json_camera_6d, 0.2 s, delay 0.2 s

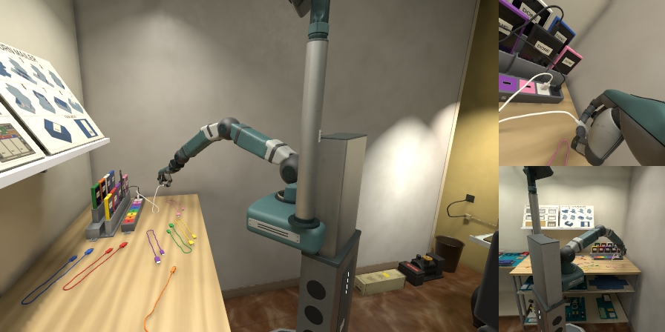R -475 115 1363, -14 94 32, -81 -29 50, 0, tips 17 36 105, 19 58 108, 7 45 63. Base. Camera 501, 3 -98 -20
{"arm": {"position": [-0.475, 0.115, 1.363], "rotation": [-0.564, 0.189, -0.804, -0.814, -0.290, 0.503], "gripper": 0.000, "thumb": [0.017, 0.036, 0.105], "index": [0.019, 0.058, 0.108], "middle": [0.007, 0.045, 0.063]}, "base": [0.000, 0.000, 0.000]}

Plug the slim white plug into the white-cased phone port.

{"arm": {"position": [-0.509, 0.080, 1.296], "rotation": [-0.658, -0.208, -0.724, -0.584, -0.466, 0.665], "gripper": 0.000, "thumb": [0.018, 0.044, 0.101], "index": [0.020, 0.048, 0.103], "middle": [0.007, 0.045, 0.063]}, "base": [0.000, 0.000, 0.000]}
